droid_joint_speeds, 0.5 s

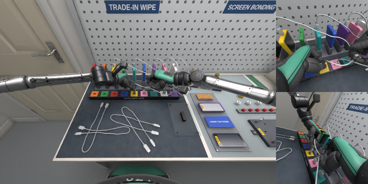R joints 73 60 -86 107 122 -18 -39, 500 -64 108, 12 50 -86, 55 68 48, 0, tips 17 38 107, 19 51 108, 7 45 63, -10 43 56, -22 42 51. L joints 89 47 -103 107 53 -35 95, 519 28 78, -6 -58 -81, -99 -3 10, 0, tips 15 -39 125, 17 -53 126, 6 -44 67, -10 -41 60, -22 -40 54. Torso joints 285. Base. Head 0 43. Camera 118 0 488, 67 0 -74, 0 -100 0

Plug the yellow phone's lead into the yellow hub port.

[0.00, 0.00, 0.00, 0.00, 0.00, 0.00, 0.00, 1.00, 0.000, 0.000, 0.000, 0.000, 0.000, 0.000, 0.000, 0.000, 0.000, 0.000, 0.000, 0.000, 0.000, 0.000, 0.000, -0.02, 0.00, 0.01, 0.00, -0.04, 0.00, 0.03, 1.00, 0.000, 0.000, 0.000, 0.000, 0.000, 0.000, 0.000, 0.000, 0.000, 0.000, 0.000, 0.000, 0.000, 0.000, 0.000, 0.000, 0.000, 0.000, 0.000, 0.00, 0.00]
